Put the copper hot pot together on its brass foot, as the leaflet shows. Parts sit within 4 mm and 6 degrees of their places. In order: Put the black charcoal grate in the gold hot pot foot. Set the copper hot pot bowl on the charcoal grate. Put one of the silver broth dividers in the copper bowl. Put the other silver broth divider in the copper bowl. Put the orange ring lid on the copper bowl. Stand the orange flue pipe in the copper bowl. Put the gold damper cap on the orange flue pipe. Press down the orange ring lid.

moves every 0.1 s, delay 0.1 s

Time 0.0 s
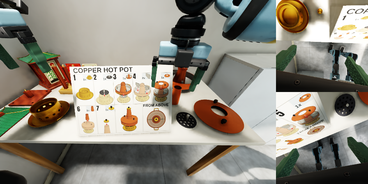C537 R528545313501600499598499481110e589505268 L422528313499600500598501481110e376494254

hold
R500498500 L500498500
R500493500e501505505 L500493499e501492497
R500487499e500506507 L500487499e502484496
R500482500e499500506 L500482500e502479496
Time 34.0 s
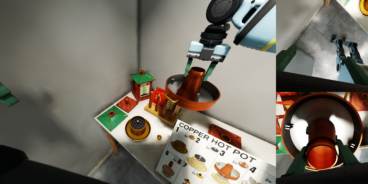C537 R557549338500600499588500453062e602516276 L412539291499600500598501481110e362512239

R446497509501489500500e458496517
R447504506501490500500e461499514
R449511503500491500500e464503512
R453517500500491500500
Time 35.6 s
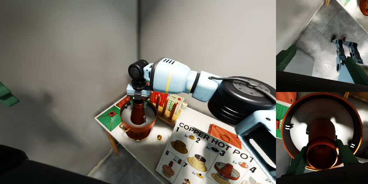C537 R501597340499600499599501488062e563540293 L412539291499600500598501481110e363513239

hold
hold
R500496498
hold
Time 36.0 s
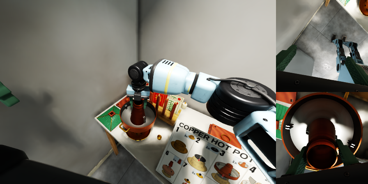C537 R500598340499600499599500488062e562541293 L412539291499600500598501481110e363513239

hold
R500496500
R500498500
R500500499500499500500
R500501499
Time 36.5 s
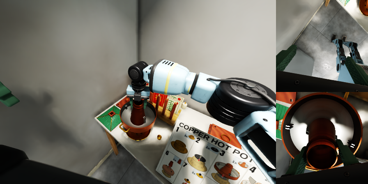C537 R500599340499600499599500488062e562541293 L412539291499600500598501481110e363513239

R500501499
R499501499
R499501499
R500501500
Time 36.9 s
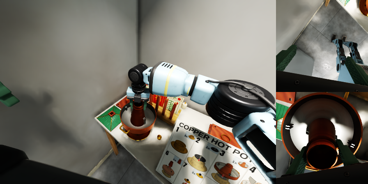C537 R500601340500600499599500489062e562543293 L412539291499600500598501481110e363513239

R500501500
R500501499
R500501499
R500501499
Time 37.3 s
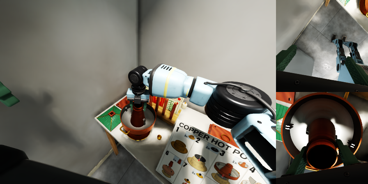C537 R500604340499600499599500488062e562544293 L412539291499600500598501481110e363513239

R500501499
R500501499
R500501499
R500501500
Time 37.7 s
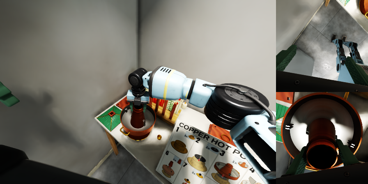C537 R500606340499600499599500489062e562545293 L412539291499600500598501481110e363513239

R500501500
R500501499
R500502499
R500496500500500500500
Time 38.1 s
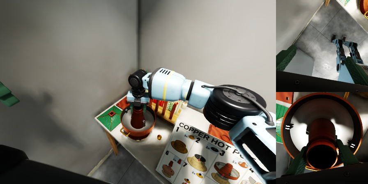C537 R500608340500600499599500488062e562546294 L412539291499600500598501481110e363513239

hold
hold
hold
hold
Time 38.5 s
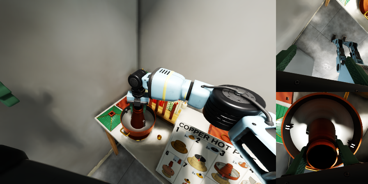C537 R500608340500600499599500488062e562546293 L412539291499600500598501481110e363513239

hold
R500500499500500500517
hold
R501500499500500501500
hold
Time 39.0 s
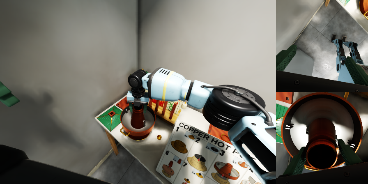C537 R500608340500600499599500488076e561546294 L412539291499600500598501481110e363513239

hold
R499500500
hold
hold
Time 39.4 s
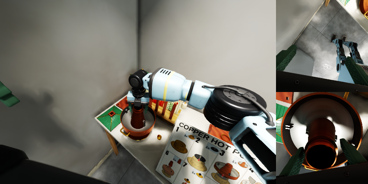C537 R500608340499600499599501488079e562547294 L412539291499600500598501481110e363513239

hold
R500495500
R500489500
R500479500
R501472500
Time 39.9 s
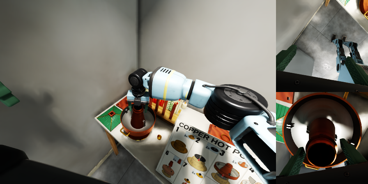C537 R500606340499600499599501488079e562546294 L412539291499600500598501481110e363513239

R502466500500499500500
R506465499500497500493
R516471498500494500500e515481497
R526480496500490500487
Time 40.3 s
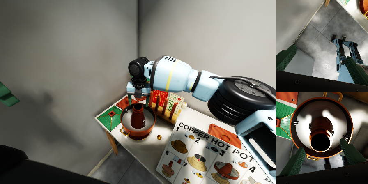C537 R501592340499600499600501491075e563539293 L412539291499600500598501481110e363513239

R538489496500486499500
R546495496500483499490
R550500496500482500500
R551502496500481500494
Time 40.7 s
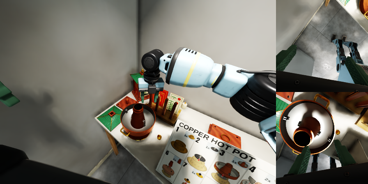C537 R517586338500600500599500511052e578535291 L412539291499600500598501481110e363513239

R551502496500481500500e541501486
R550502496500481499500e538500484
R550504495500481499500e537503482
R550506493500481500500e537505480
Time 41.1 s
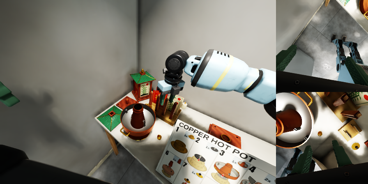C537 R539587337500600500592500539046e597537285 L412539291499600500598501481110e362513239

R549508490500481500500
R546512488500482499497
R542518486500484499500
R537523486500485500500
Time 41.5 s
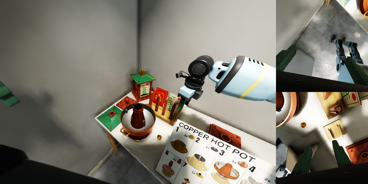C537 R561591333500600500577500564043e613540276 L412539291499600500598501481110e362513239

R528529488500488500500
R519533491500492499500e513512487
R511536495500495499500e507512493
R505536498e503514497
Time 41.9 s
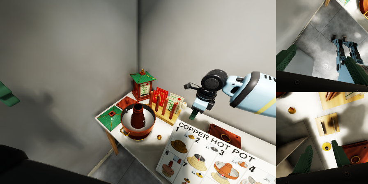C537 R574603328500600500564500577043e622546268 L412539291499600500598501481110e362513239

R501537499
R500536500
R500533500
R500528500
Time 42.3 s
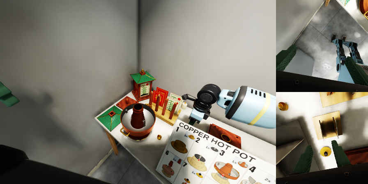C537 R575620327500600500563500578043e623553267 L412539291499600500598501481110e363513239

R500520501
R500512500
R500505500
hold
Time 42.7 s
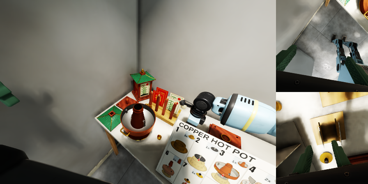C537 R575629327501600500563500578043e622558267 L412539291499600500598501481110e363513239

hold
R500504500
R501509499500500501487
R502517499
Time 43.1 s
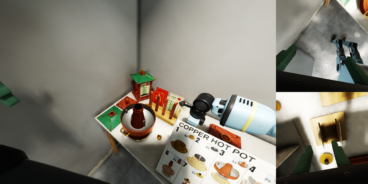C537 R575631327500600500563500578036e622559267 L412539291499600500598501481110e363513239

R502522500500500500485e498507501
R501523500
R500518500500500500500
R500512500
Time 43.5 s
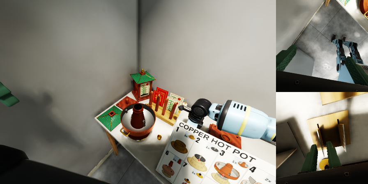C537 R576639326500600500563500578021e621562267 L412539291499600500598501481110e363513239

R500508500
hold
hold
R500500500500500500479
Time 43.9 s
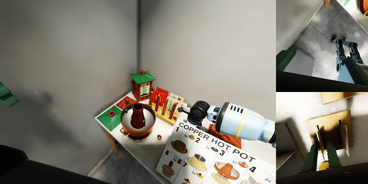C537 R576642326500600500563500578021e620564267 L412539291499600500598501481110e363513239

hold
hold
hold
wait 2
R500495500
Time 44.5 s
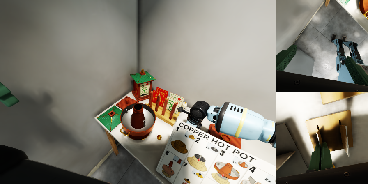C537 R576642326500600500563500578001e620564267 L412539291499600500598501481110e363513239

R500488500
R500478500
R500470500
R500463500
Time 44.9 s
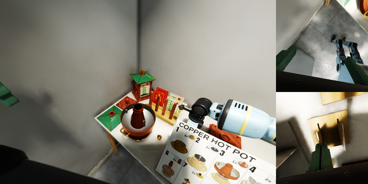C537 R576635326500600500563500578001e621562267 L412539291499600500598501481110e363513239

R499458500e504478499
R495456502e501477502
R490457503e497480505
R481459505e491482510
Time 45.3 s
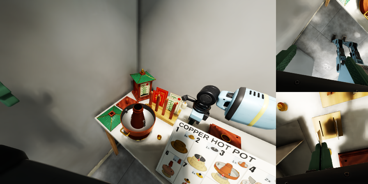C537 R575617327500600500563500578001e623553267 L412539291499600500598501481110e362513239

R474460507500499500500e485482515
R465465507e480484519
R458470506e476486521
R455474504500499500500e473487521
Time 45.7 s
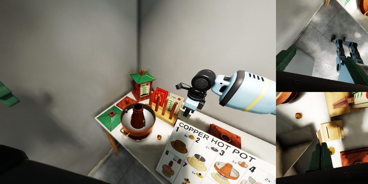C537 R562601330500600500562500578001e617545273 L412539291499600500598501481110e363513239

R453476501e471487520
R451477498e469488519
R451478497500499500500e467488518
R451479497e466487516
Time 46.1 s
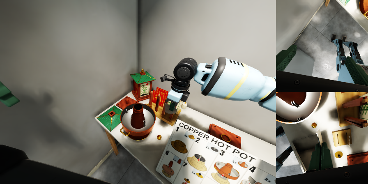C537 R541590330500600500561500579001e604540282 L412539291499600500598501481110e363513239

R453482496500499501500e466489514
R459490497e469494512
R467501499e475499509
R478517499
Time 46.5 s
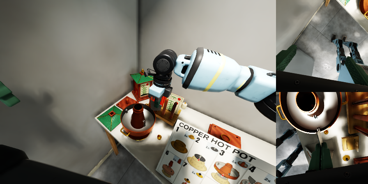C537 R521584328500600500560500580001e589535288 L412539291499600500598501481110e363513239

R488527500
R496535500500499500500
R499537500
R500535500
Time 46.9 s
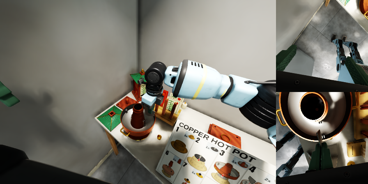C537 R516597328500600500560500580001e584541290 L412539291499600500598501481110e363513239

R500530500
R501524500e500509500
R501518500
R500510501
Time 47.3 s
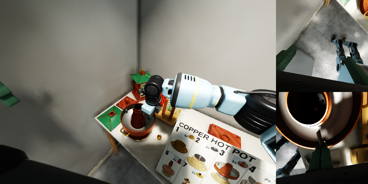C537 R517609328500600500560500580001e584548291 L412539291499600500598501481110e363513239

R500507500
hold
hold
hold
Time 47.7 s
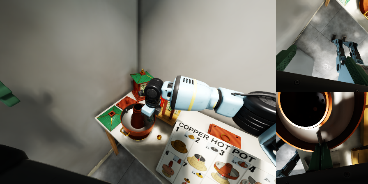C537 R517612328500600500560500580001e584549291 L412539291499600500598501481110e363513239

R500500500
hold
R499502500
R499504501
R499505501501500499500
R500506500
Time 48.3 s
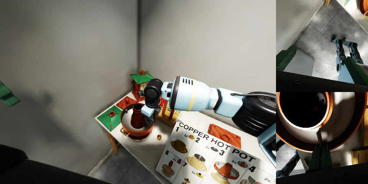C537 R516613328499600500560500580001e584550291 L412539291499600500598501481110e363513239

R500506499500500500500
R500506500
R500505500
R500505500
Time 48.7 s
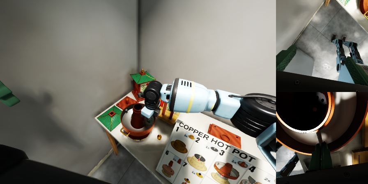C537 R516615328500600501560500580001e584551291 L412539291499600500598501481110e363513239

R500506500
R500506500
R500505500
R500505500
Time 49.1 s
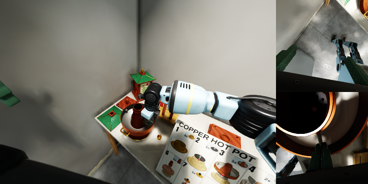C537 R516618328500600500560500580001e584553291 L412539291499600500598501481110e363513239

R500505500
R500505500
R500506500
R500506500
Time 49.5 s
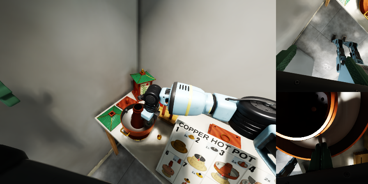C537 R516620328500600501560500580001e583554291 L412539291499600500598501481110e363513239

R500505500
R500505500
R500506500
R500506500
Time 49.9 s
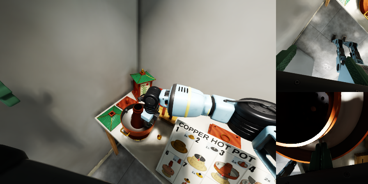C537 R516623328500600500560500580001e583556291 L412539291499600500598501481110e363513239

R500505500
R500505500
R500506500
R500504500
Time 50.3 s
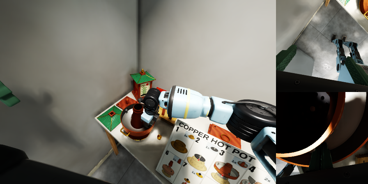C537 R516625328500600501560500580001e583557291 L412539291499600500598501481110e363513239

R500500500
hold
hold
hold
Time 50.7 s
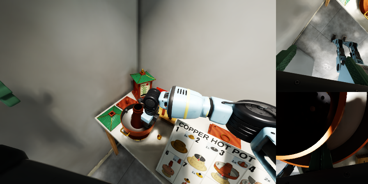C537 R516625328500600500560500580001e583557290 L412540291499600500598501481110e363513239

hold
hold
R500500500500500500517
hold
hold
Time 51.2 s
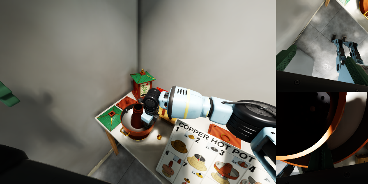C537 R516625328500600501560500580011e583557290 L412539291499600500598501481110e363513239

hold
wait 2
R500495500
R500488500
R500479500
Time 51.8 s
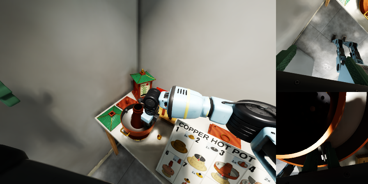C537 R516624328500600501560500580018e583556290 L412539291499600500598501481110e363513239

R501471501500500500503
R505466503
R511466504500500500506
R522472508
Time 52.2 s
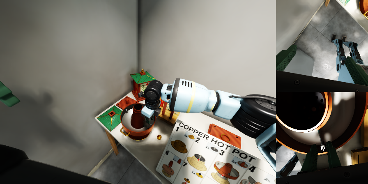C537 R517613329500600501560499580021e585551291 L412539291499600500598501481110e363513239

R533479511500501500509e521486493
R544486511e527489489
R550490510500501500506e531494486
R553494507e532497484
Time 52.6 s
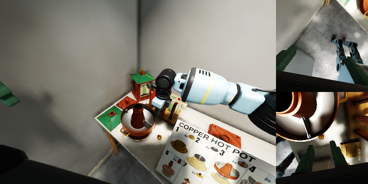C537 R531603333500600501560499580036e594545287 L412539291499600500598501481110e363513239

R553498504499501500500
R551504502
R548514501
R545524500500501499500
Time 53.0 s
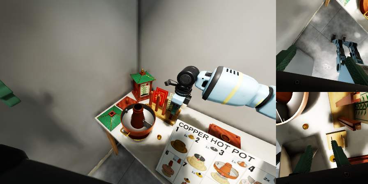C537 R554602336499600500561500579042e608546280 L412540292499600500598501481110e363513239

R542531500500501499503e520512485
R539537500e516514486
R535538501500501500500e512516488
R529535501
